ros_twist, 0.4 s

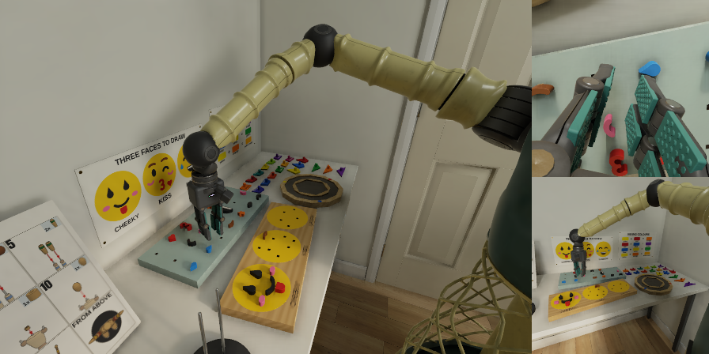R 804 -319 74, -1 0 -100, 87 50 -1, 24. Base. Camera 751 277 510, -15 -89 -43, -99 16 0

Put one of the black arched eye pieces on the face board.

twist: {linear: {x: 0.126, y: 0.000, z: -0.028}, angular: {x: 0.00, y: -0.01, z: 1.01}}
gripper: {position: 0.024}
cmd_vel: {linear: {x: 0.000, y: 0.000}, angular: {z: 0.000}}
